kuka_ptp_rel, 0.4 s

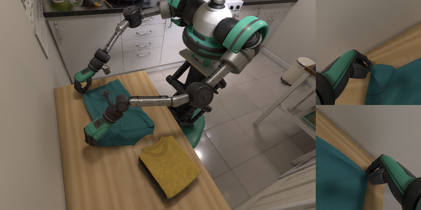R joints 74 40 -86 76 34 -40 60, 676 -189 813, 19 4 -98, 98 2 19, 0, tips 12 47 121, 17 59 126, 4 56 126, -12 50 122, -27 51 110. L joints 57 8 -37 53 8 -52 34, 732 121 824, 18 1 -98, -98 -5 -18, 0, tips 15 -52 120, 24 -57 126, 4 -49 123, -12 -49 122, -27 -51 109. Torso joints 249. Base. Camera 749 517 1485, -43 -49 -76, -82 56 11

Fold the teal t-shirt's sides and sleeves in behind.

R: PTP_REL {A1 0.96, A2 -1.76, A3 -0.46, A4 -3.08, A5 4.88, A6 -0.61, A7 -4.04}
L: PTP_REL {A1 3.63, A2 -3.08, A3 0.26, A4 -10.38, A5 2.20, A6 4.13, A7 -3.03}
